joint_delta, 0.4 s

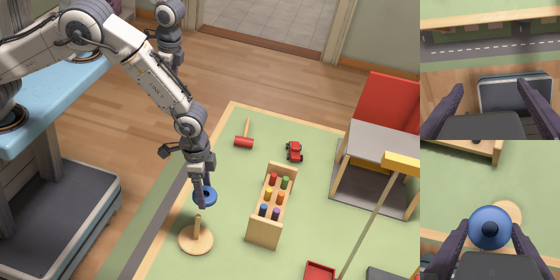R joints -8 46 91 1 30 -1, 809 -110 151, 20 4 -98, 14 -99 -1, 60. L joints -5 11 129 0 40 5, 589 156 251, 0 0 -100, 0 -100 0, 80. Torso joints 529. Camera 994 -825 973, -19 73 -65, 94 32 9

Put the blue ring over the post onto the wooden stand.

R542495513494492505490 L500500500500500501500
